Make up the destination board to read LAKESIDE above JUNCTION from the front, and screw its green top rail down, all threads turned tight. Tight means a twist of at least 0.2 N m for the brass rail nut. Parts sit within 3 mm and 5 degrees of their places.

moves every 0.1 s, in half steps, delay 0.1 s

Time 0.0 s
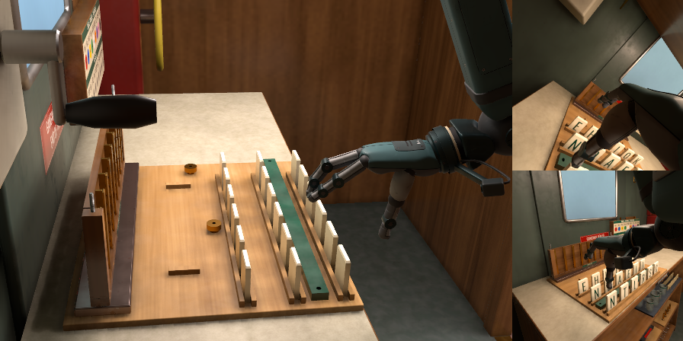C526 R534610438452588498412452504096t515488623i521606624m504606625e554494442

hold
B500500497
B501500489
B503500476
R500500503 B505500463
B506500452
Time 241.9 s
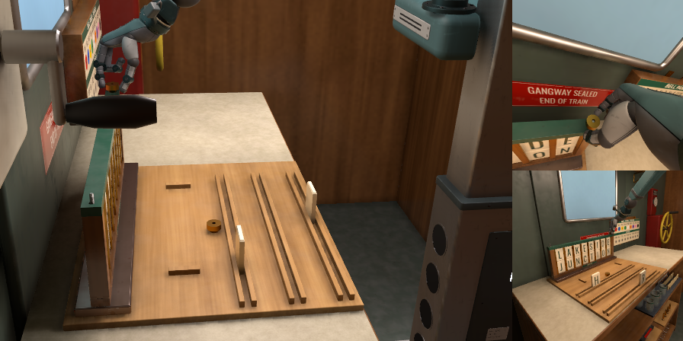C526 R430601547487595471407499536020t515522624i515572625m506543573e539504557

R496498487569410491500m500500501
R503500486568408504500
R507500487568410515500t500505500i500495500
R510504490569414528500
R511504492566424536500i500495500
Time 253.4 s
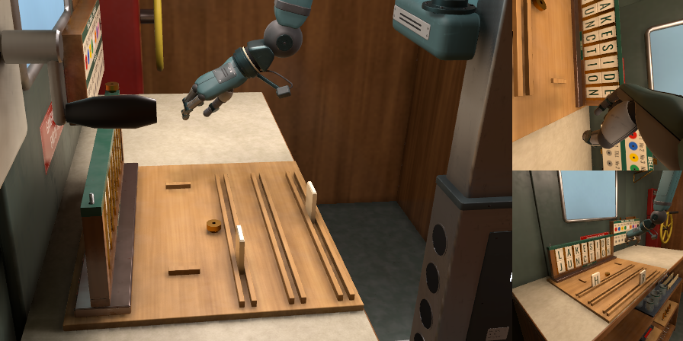C526 R472620555455577545425494434022t515521624i515573625m506543574e542495554

R516514502516488502500
R508508500508494500500
hold
hold
hold
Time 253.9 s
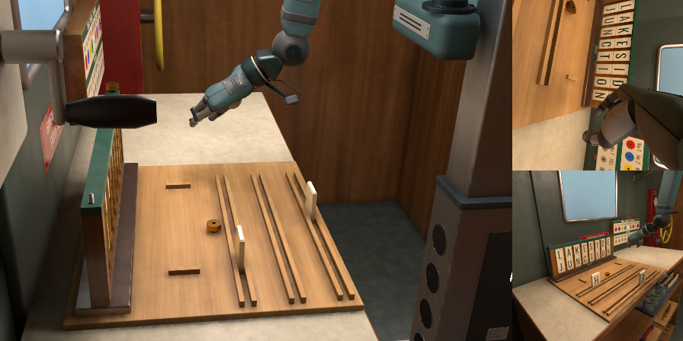C526 R474622555450572549430500428022t515521624i515573625m506543574e542496553

B497500500
B489500500
B476500500
R501498496501500501500 B462500500
B451500500
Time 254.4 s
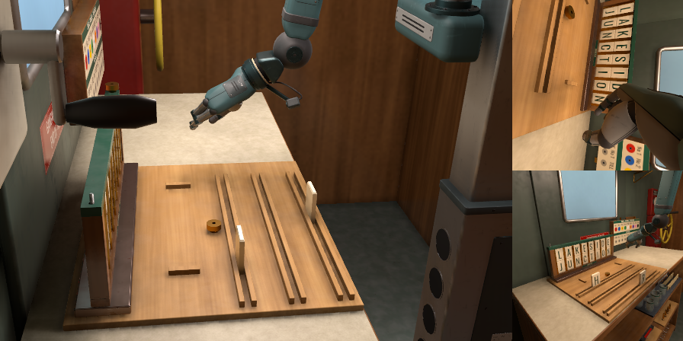C526 R475622549451572548430500429022t515521624i515573625m506543574e542496549

B442500499
R500500500 B437500499
B433500499
B433500499
B434500499
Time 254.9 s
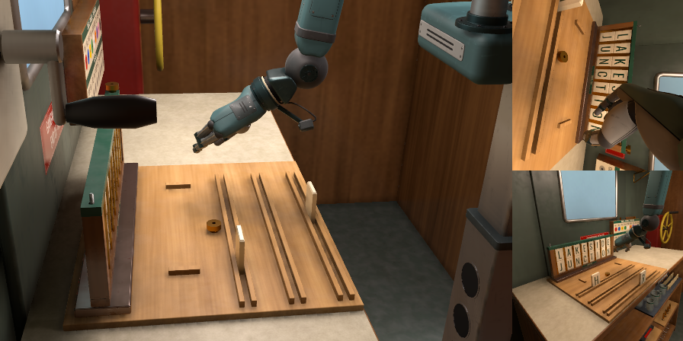C526 R480622519450572549430500429022t515521624i515573625m506543574e547496520

B440500499
B447500499
B458500499
B469500500
B483500500
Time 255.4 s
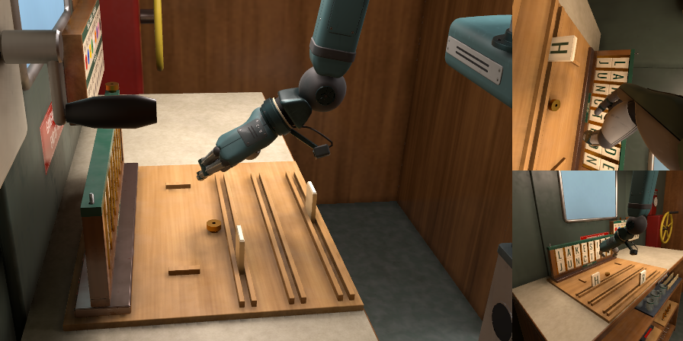C526 R484622490450572549430500429022t515521624i515573625m506543574e551496489

hold
hold
hold
hold
hold
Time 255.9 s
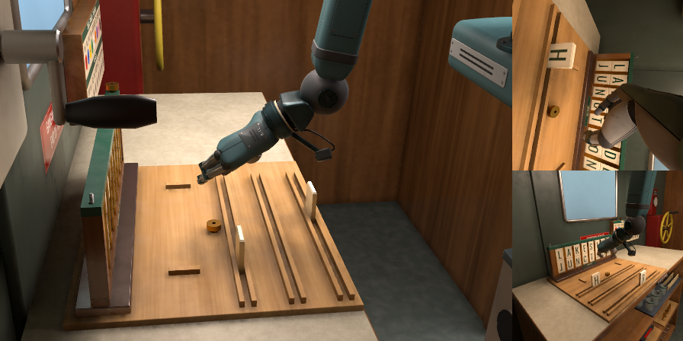C526 R484622490450572549430500429022t515521624i515573625m506543574e551496487

R500516500
R500534503
R500554500
R499560499
R501550499
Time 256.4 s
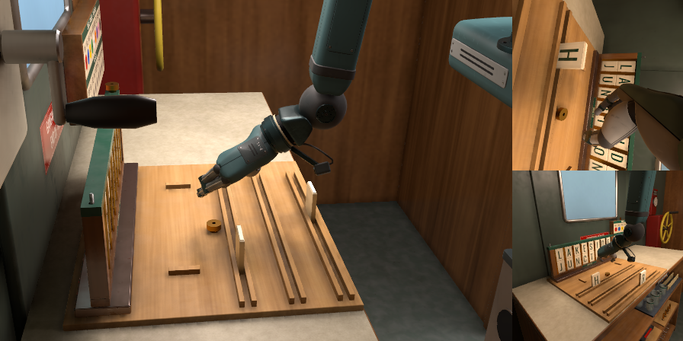C526 R484631489450572549430500429022t515521624i515573625m506543574e548505487

R501532499
R501518499
R501510499
R500506500
hold
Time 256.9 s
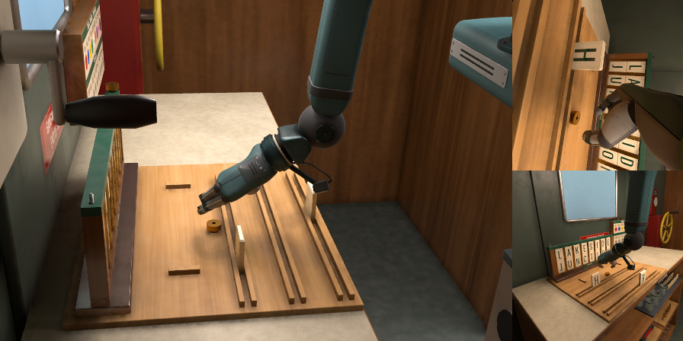C526 R484637489450572549430500429022t515521624i515573625m506543574e547510487

hold
hold
R501514499
R499530499
R499538499
R499534499
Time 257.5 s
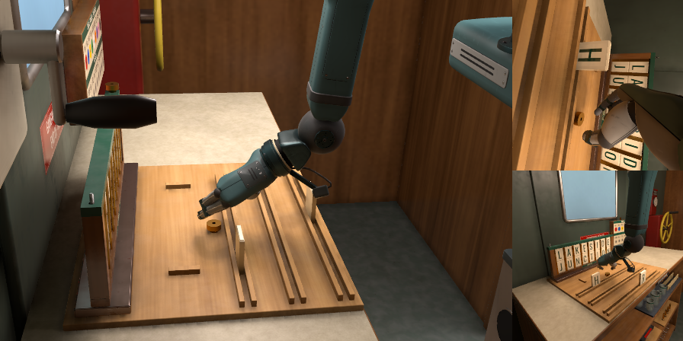C526 R484640489450572549430500429022t515521624i515573625m506543574e547513487

R497522494
R493510490500498500500
R490506487
R490508487500498500500
R489506489
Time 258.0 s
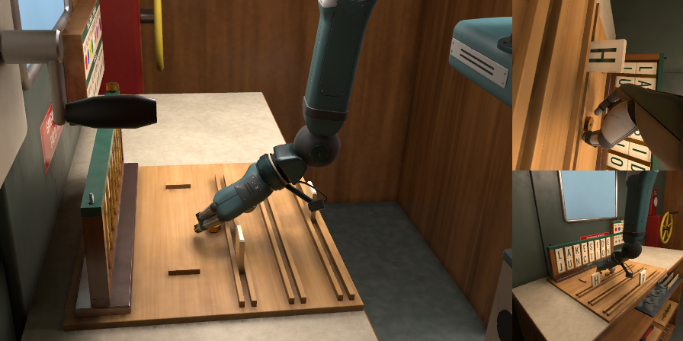C526 R482645487450572548431500428023t515520624i515573625m506543574e546519486

R489502489500498500500
hold
hold
hold
R500498500497502497500t500505500i499496500
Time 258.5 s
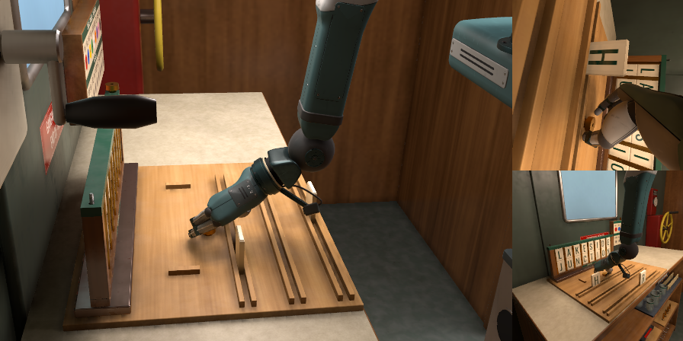C526 R480646486449572548431500427023t515520624i515573625m506543574e546520485

R499498499494504494500
Rt500505500i500496500
Rt500499500i500495500
hold
Ri500496500
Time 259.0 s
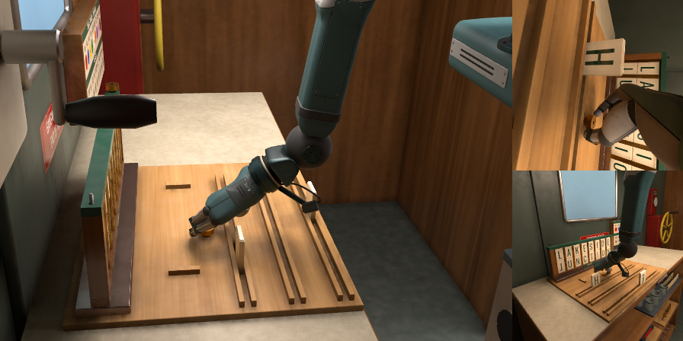C526 R480646485452574547430500428016t515524624i515569625m506543574e546519485

Ri500495500
Ri500495500
Ri500495500
Ri501495500
Ri501495500
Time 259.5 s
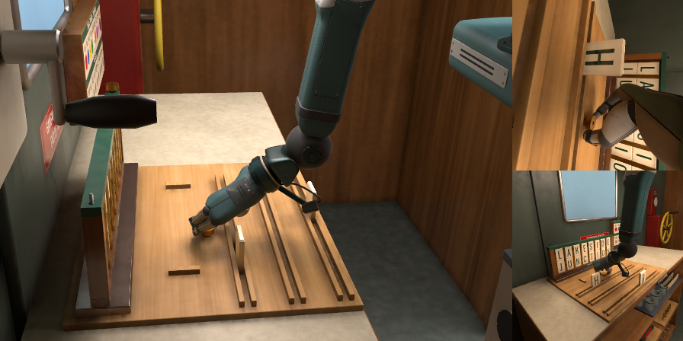C526 R480646485452574547430500428015t515522624i515562626m506543574e546519485

R501496501t500502500i500498500
R503478500t501507499i500496498m500500499
R500452500t501511498i501493497m500500497
R500424497t501511498i501492497
R497406494i502491497m500500497
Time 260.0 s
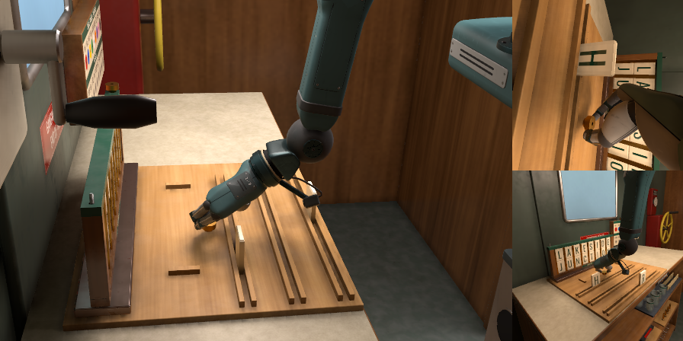C526 R480641485452574547430500428013t515523624i516559625m506544573e546514485

R493400482499498499500m500500497
R488404467500494500500m500500497
R481414449500490500500m500500497
R474426436500488500500
R468438422500486500500m500500497
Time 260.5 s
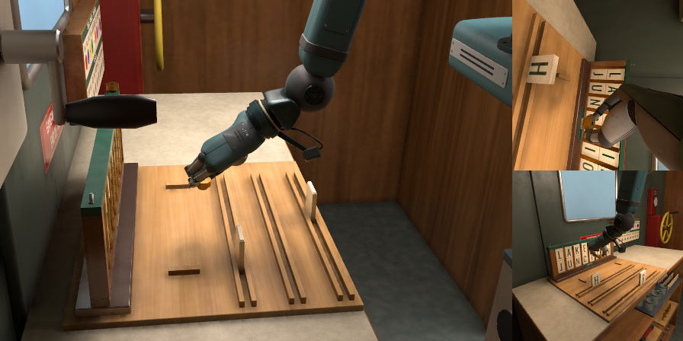C526 R478618479450574545433500426013t515524624i517559625m506544569e553494482

R467448415500486500500
R466452411500486500500t501507499i500495499m500500497
R466454411500486500500t501505499i500497499m500501498
R467454409500486500500m500501500
R467454409500486500500m500500502
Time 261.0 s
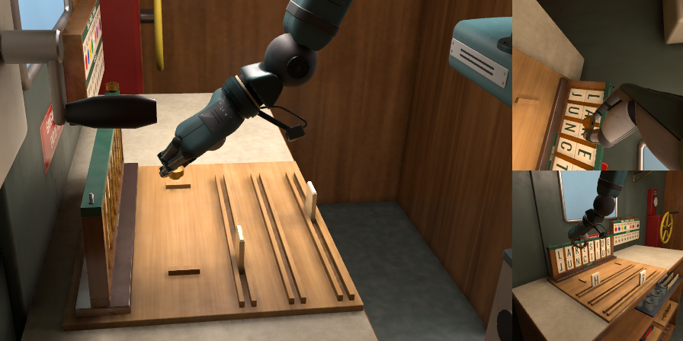C526 R469604458445574538443500418013t515524624i516560625m506544565e558487474

R464454409500488500500t500504500i500495499
R458458412499488501500
R441470426499492501500
R426486447
R430498468t500505499m500500501
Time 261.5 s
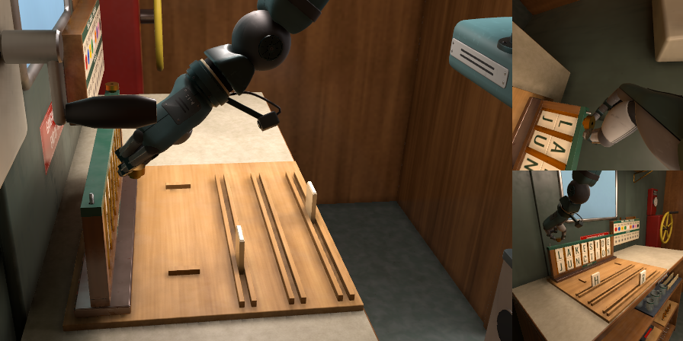C526 R456593435441574532451500413013t515523625i516560626m506544567e557492465

R446504482t500506498i501494498
R472508494t500507498i501493498m500500499
R490512498m500500498
R500512500t500507499
R501508499m500500498
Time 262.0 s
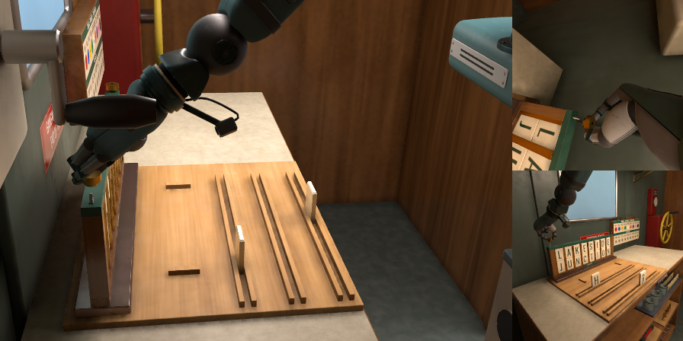C526 R446595431441574533451500413013t515524624i516560625m507544566e555500464

R501504499
hold
R501500501
R501500501
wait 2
R499502499496504493500
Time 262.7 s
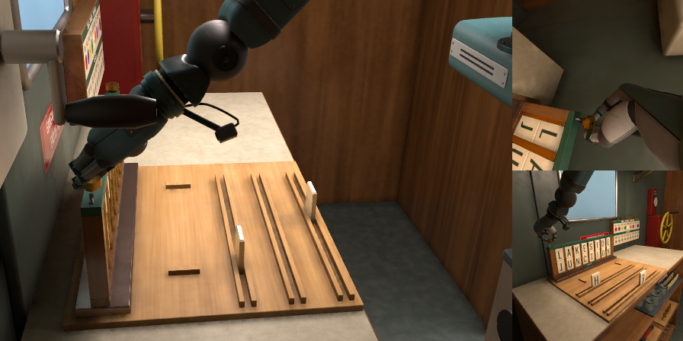C526 R446596431441574532451500413013t515524624i516559625m507544564e554501464

R496504499493508490500
R496506499494506491500
R499508499
R503508500
R503506500
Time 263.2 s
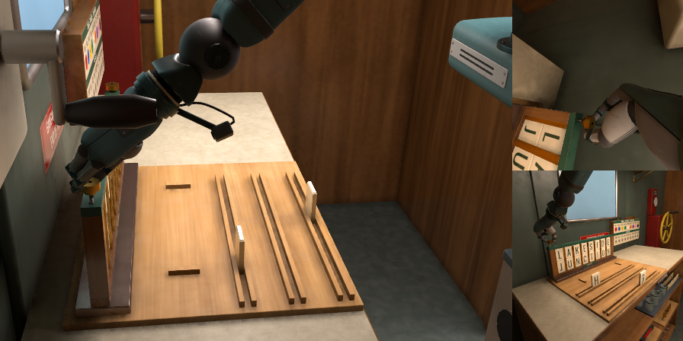C526 R446598431447578532448500415013t515524624i516559625m507544564e554503464

R500504500
hold
R500500500
Rt501506499i501495498
Rt501504499i501496499m500500501
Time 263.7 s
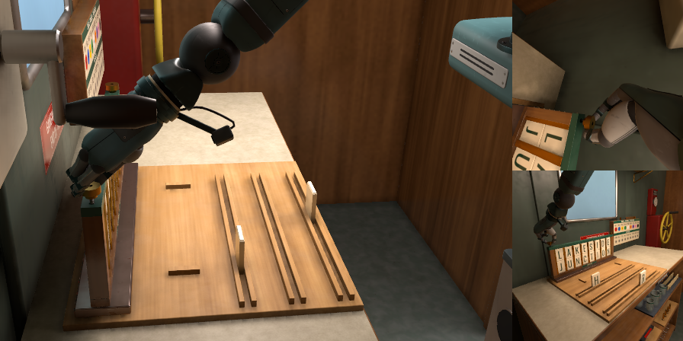C526 R446599431447578532448500415013t515524624i516560625m507544564e553503464

Rm500500502
Rt500506499i500494499
R500502500t500507499i501493498
R501506501t500508499i501492498m500500499
R501508501
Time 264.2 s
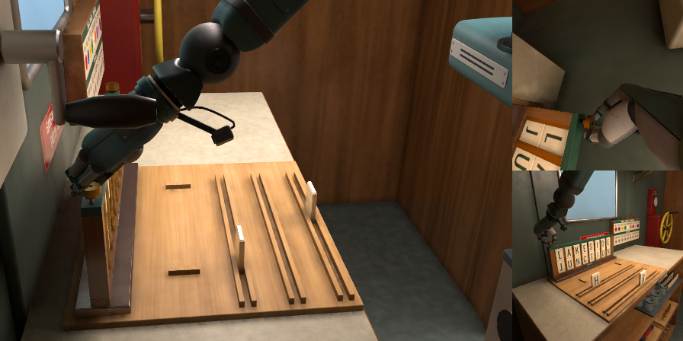C526 R446599431447578532448500415013t515524624i516560626m507544566e553504464

R500506500496504496500t500509499m500501498
R496500501483522477500i501492497
R491496503468542459500t500509498i501491497
R490496504459558453500t501508498i501492497m500500499
R493496504455564460500i501492498
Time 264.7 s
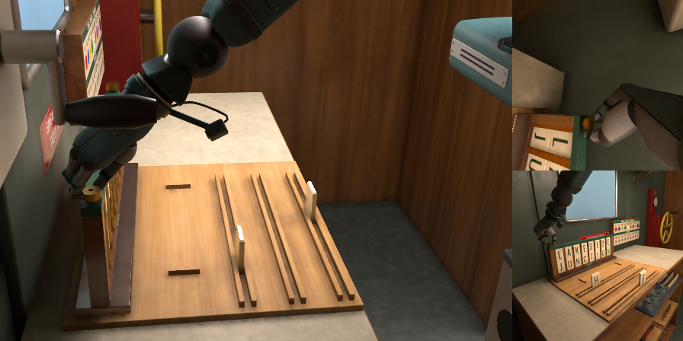C526 R445600431469591528432499427012t513525625i516559625m507545564e551509465

R496496507454568467500t503510498i501492498
R500496508452570474500t505512497i502490497
R501498507451572481500t505513497i502488496m500500499
R504500507449572488500t505514497i502486495
R507500507446570497500t506515496i502485494
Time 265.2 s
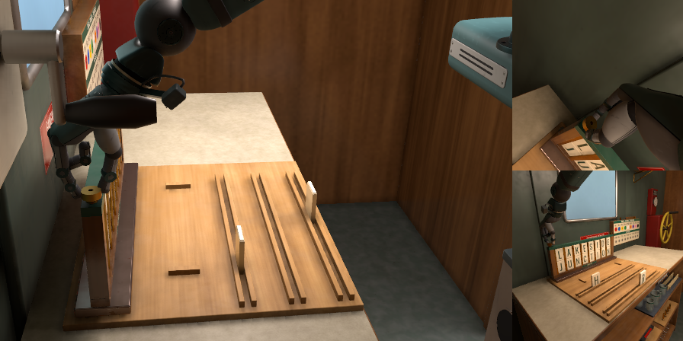C526 R445600433501600494402500480011t511526624i516559626m507545563e550511468

R507502507443568502500t508515496i503484494
R511504506439564509500
R513504504436560515500
R513506502433552523500
R511508500436544529500
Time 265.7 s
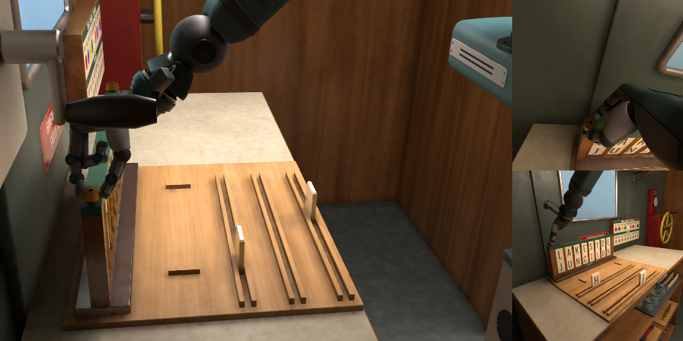C526 R446600434483586452405500532010t511527623i516560626m507545563e551504470

R509504497456526524500
R503502494t509513497
hold
hold
R493494487537478486500t504506499i501491497
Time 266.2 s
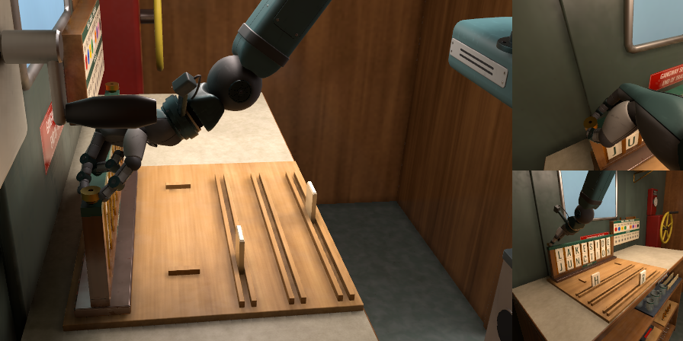C526 R447601434461565434414500551010t513528623i516560626m507545563e551505470

R489490483572452471500t499500500i500499500
R487488479588432470500t499498500i500502500
R490494479585420481500t500496500i500504500
R496496482579412495500t501492500i500510499m500500502
R500496486573408506500t503492500i500510499m500497504
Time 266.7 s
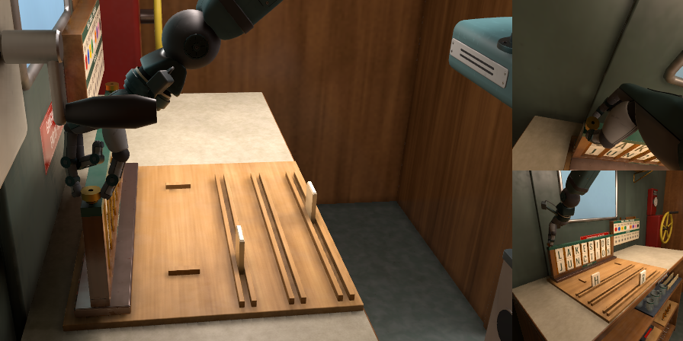C526 R446601432498597476400499502015t512524623i515564626m507545563e550509468

R504498490568406518500t503497501i500506500m500499506
R509502492565408529500t503506501i500495500m499499510
R511504492562412543500t502506501i500495500
R514506492559416554500t501506500i500494500
R517510495557426567500t500505500i500494500
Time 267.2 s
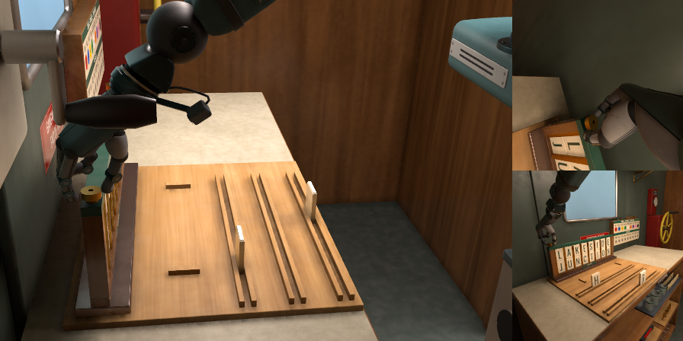C526 R446601432477594524425498434017t515523624i515568626m506543573e552508465

R516510496547442568500t500505500
R504502499513486519500i500494500
R490492501474532459500i500496499
R483488505450564432500t500508498i501490497m500501498
R486492506443578436500t500515496i502486495m501500497
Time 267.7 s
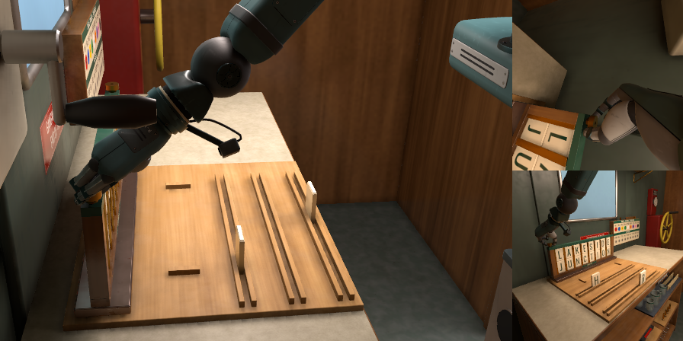C526 R447601431448579532446499416012t516526625i515563626m506543574e553504464

R490494507440586450500t501516495i502484495
R494496511438590463500t502518495i503484495m500500497
R497498511434594475500m500500497
R501500513431594487500t503517495i503483494m500500497
R504502513426590499500m500500497
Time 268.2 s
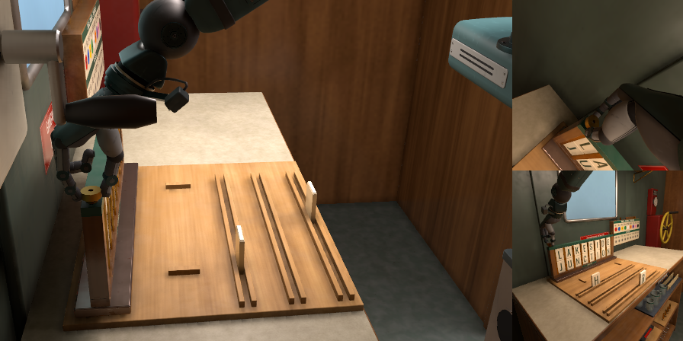C526 R446601432501599490401499485010t512528624i516562626m506544570e550510468

R507504513421584511500
R511508511415574525500t506517496m500500497
R511508509422558532500t504513497i501488496
R504502501480514508500t501504499i500496499m500500501
R493494493545468481500t499499500i500501500
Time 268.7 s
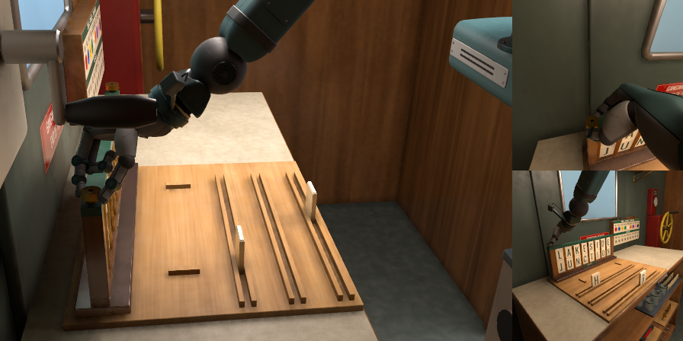C526 R447601433467571438412499547010t514528624i515562626m507544566e551504470

R490490487581436474500t498497500i500503500
R492492486584420482500t499495500i501505500
R496494487578414494500t500494500i500509500m500500502
R502496487572410505500t502494500i500507500m500499503
R506498489568408518500t502499500i499504500m500500505
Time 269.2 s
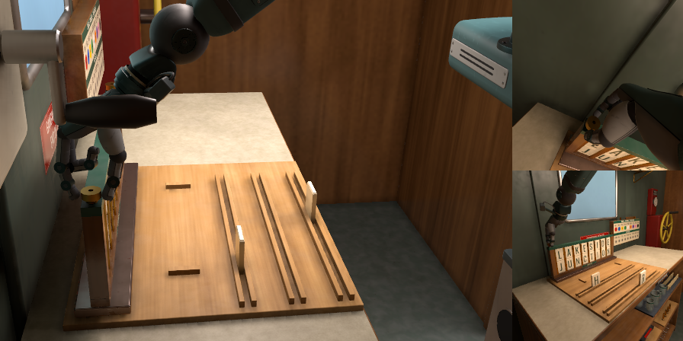C526 R446601432500599483400499494018t512522625i516568626m507544568e550510468

R509500489565408529500t502508500i500494500m500500505
R511502489562410543500t501508500i500494500
R514504492560416556500t501507500i500494500
R516508496556426568500t500501500i500494500
R514510497547444568500i500494500
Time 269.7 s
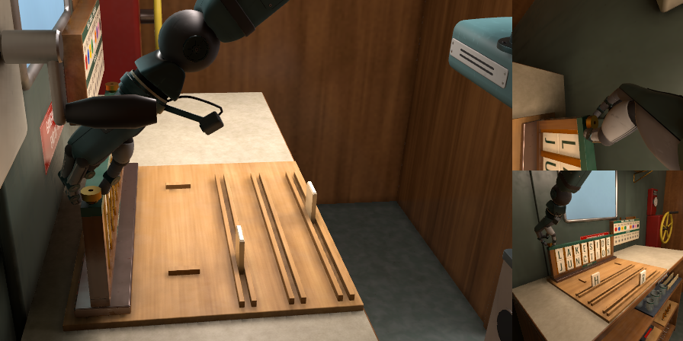C526 R447601431456585530441498419013t515526625i515566626m507543574e553504464

R503504500511486517500
R491494503475532457500t501508498i501494498m500500499
R483488505450564432500t501514497i502488496m500500497
R487490507443578436500t502518495i503485494
R489492508440586450500m500500497
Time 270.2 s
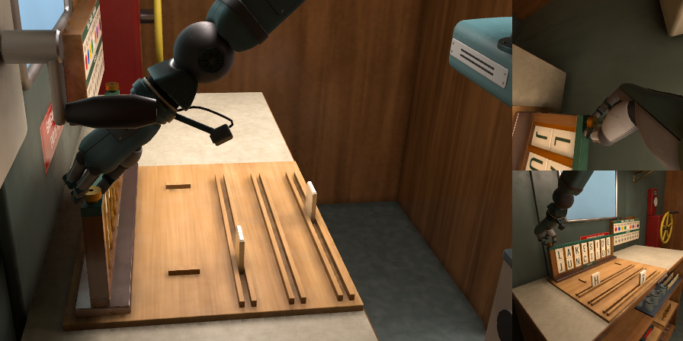C526 R446601431470592527431499428011t515527624i516563626m507543573e552509465

R493496510438590463500t502517495i502484494m500500497
R497496511434594475500m500500497
R501498513431594487500m500500497
R506502514426590499500
R508504514421584511500i503484495m500500497
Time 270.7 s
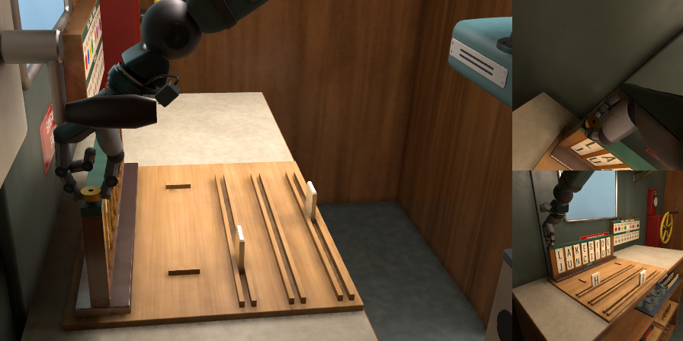C526 R446601432501599484400499493010t514528624i515562625m507544569e550510468

R511508511415576525500
R513510510415562533500m500500497
R510506507443536525500
Rt505516496m500501498
R500500500496502501500
